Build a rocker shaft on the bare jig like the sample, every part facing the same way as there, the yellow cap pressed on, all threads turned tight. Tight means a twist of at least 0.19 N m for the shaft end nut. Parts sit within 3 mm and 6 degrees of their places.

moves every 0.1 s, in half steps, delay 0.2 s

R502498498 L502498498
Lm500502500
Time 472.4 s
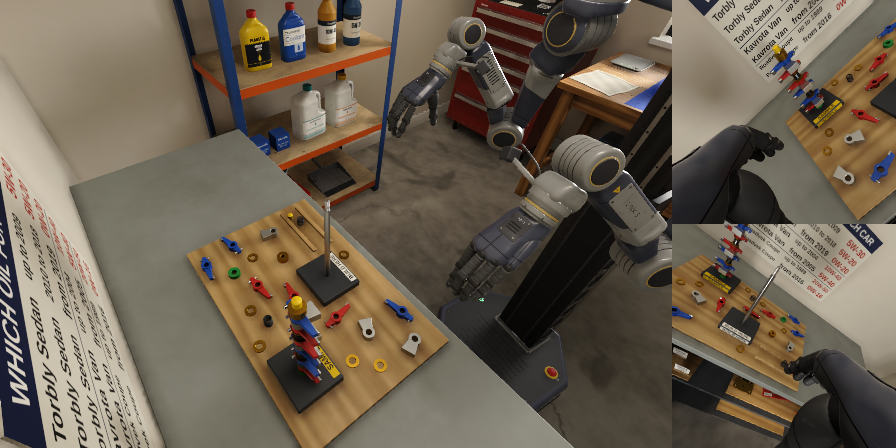C546 R554625458500600500412500452096t515488623i521606624m504606625r487607622l472604602e621634471 L565629345500600500588500548096t515512623i521394624m504394625r487393622l472396602e647629353

Li498500500m500519499r500511501l500502501
R504500501 L504500501i496500500m500544485r500542494l502524507
Li495500500m501555462r502563467l506554496
Lm502540457r503550448l507561468
Li498500500m502517469l505538455
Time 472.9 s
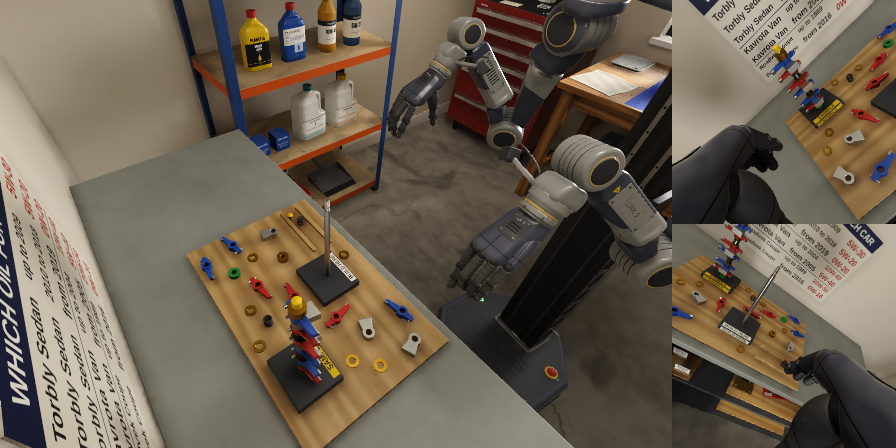C546 R554625458500600500412500452096t515488623i521606624m504606625r487607622l472604602e621634471 L565630345500600500588500548080t515512623i517394624m504439609r488438613l474424609e647629353

Lm501504488l501511465
Lm500501494l500500486
Lm500500495r500500495l501500495
Rm500498500 Ll501499497
Ri498500500m500481499r500489501l500498501 Lr500500498l501500498
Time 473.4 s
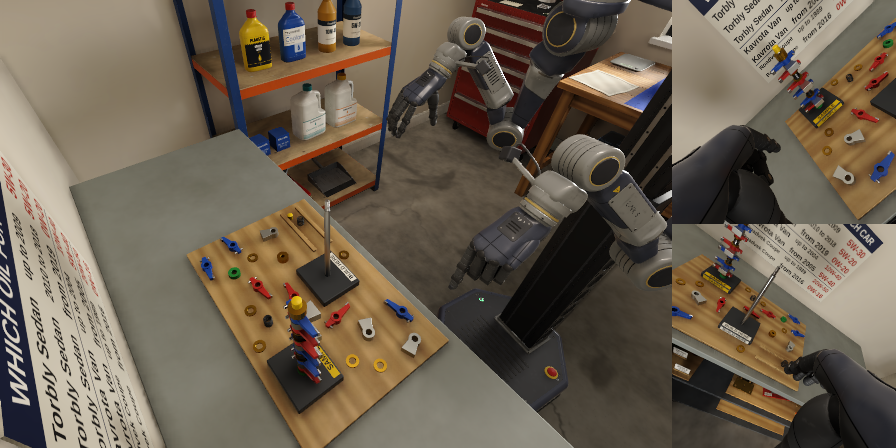C546 R554625458500600500412500452096t515488623i521606624m504606625r487607622l472604602e621634471 L565630345500600500588500548072t515512623i515395624m506457577r490460570l478462563e647629353

Ri496500500m500456485r500458494l502476507 Lr500500499l500499499
Ri495500500m502445462r502437467l506446496
Rm502460456r503450448l507439468
Ri498500500l505462455
Rl501489465
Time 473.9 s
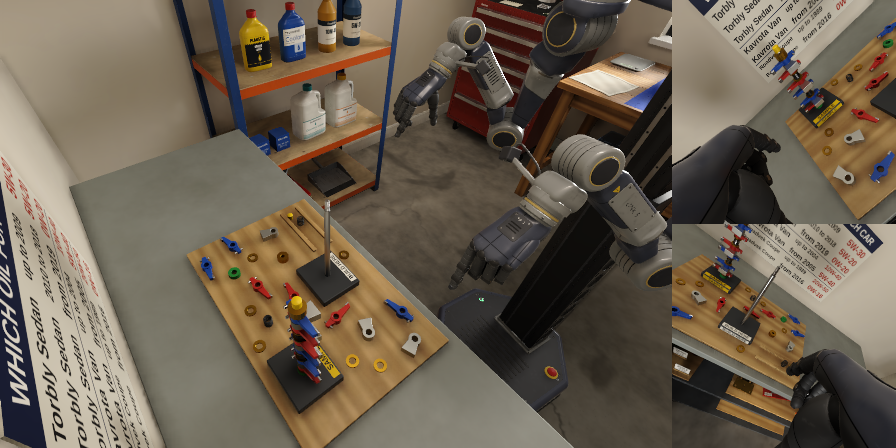C546 R554625458500600500412500452073t515488623i516605624m505548590r489543590l477549597e621634471 L565630345500600500588500548072t515512623i515394624m506456574r490460566l479461560e647629353

Rm500499494l500500486
Rt500501500i500499500m500500495r500501495l500501494 Lt500499500i500501500
R499488494500498500500t500509501i500491501 L507490493t500491502i500509502
R494474489500494500500t500513501i500488501 L515478484500502500500t500488501i500512501
R485460481498486500500t500514499i500485495 L523464471502510502500t500485501i500515501
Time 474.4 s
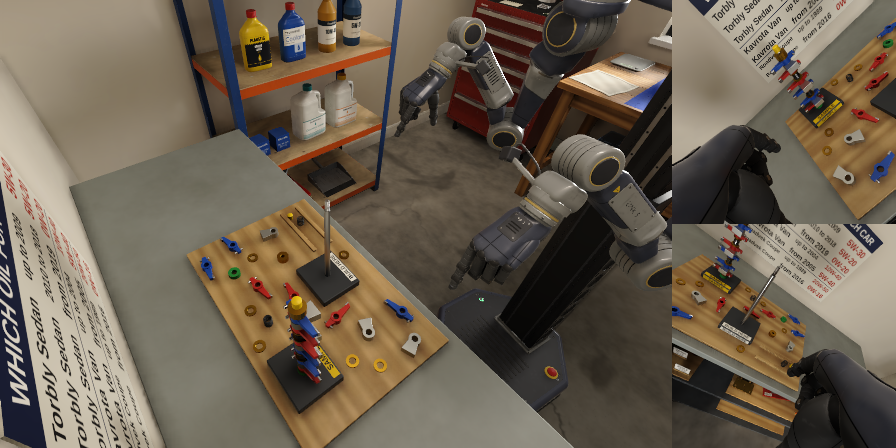C546 R554624458500600500412500452070t515489623i515604624m506543575r490540568l478538561e621634471 L565629345500600500588500548070t515511623i515396624m506456574r490460566l479461560e647629353

R476448472496476499500t500512494i500486489e434458573 L531450460502518502500t500489500i500512500
R473440465496468497500t500513486i500486483e426440586 L541438448504524501500t500489500i500512500
R473438463496464497500t501511485i501491488e426426586 L548432439504528501500t500488500i500512500
R475444466496466497500t500504491i500497494e437428569 L546438438504530503500t500489500i500505500
R480454473496472497500t500501497i500501500e450436549 L543448444504528501500t500497500i500505500
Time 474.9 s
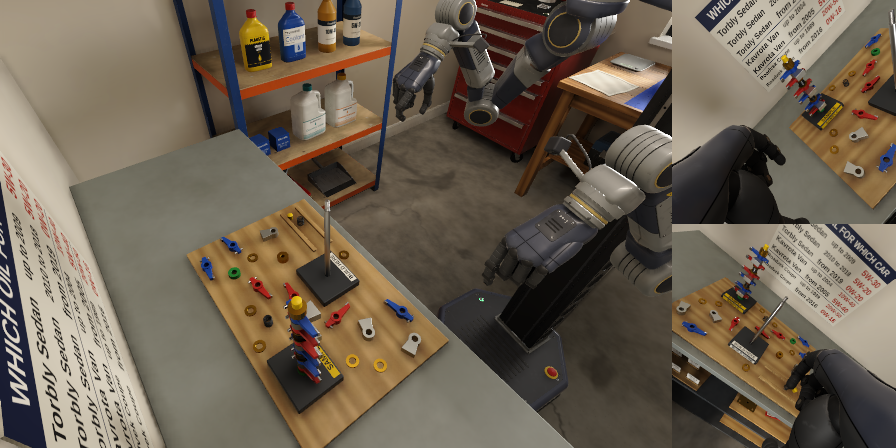C546 R548612451502600498424501435034t516512615i516579611m506544574r490540566l478539560e607624488 L573617335499600502594500535040t515492625i516417625m506456574r490460566l479461560e644628348

R484462475496476497500t500505498i500497499m500500499r500500499l500501499e460442536 L538454449504526501500t500498500e485474441
R483464477496476497500t500503498i500498500m501500500e463446531 L536458453504524501500t500498500e513472403
R485464477496478497500t500503499i501497499e464446525 L536464453504522501500t500497499i500504499l500500499e536468386
R485466477498478500500t501508498i501493498m500500497r500500497l501500498e467448519 L536470453504522499500t500490498i500510498m500500498r500500498l500500498e542466399
R483464477498476498500t500500499i500501500m500500501r500500501l501500501e462446510 L538466451504524499500t500499500i500499500m500500501r500499500l500500499e542462411
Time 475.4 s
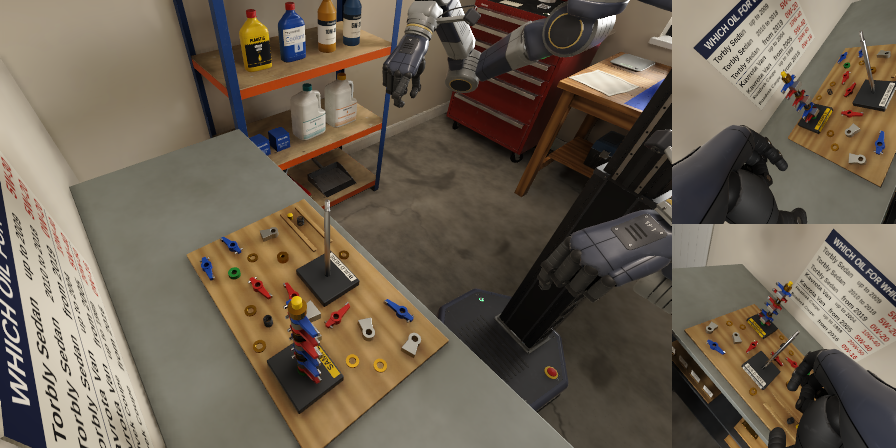C546 R542600443506600497444501417027t516518607i516575608m506544574r490540566l478539559e593606501 L583603321499600505599501510028t515484625i516424625m506456574r490460566l479461560e642621332

R476454472496472497500m500500501r500500501e446444496 L548456441506528499500m500500501l500500501e551450407
R471446465497468495500m500500502e434436484 L556448430506534499500r500500501l500500501e560438404
R470442461499466496500e436422484 L556444424506534501500e564430413
R473444463498470498500e445426479 L556444428506532501500e564426425
R480454471498480500500e457448475 L551448435504528499500e556428440
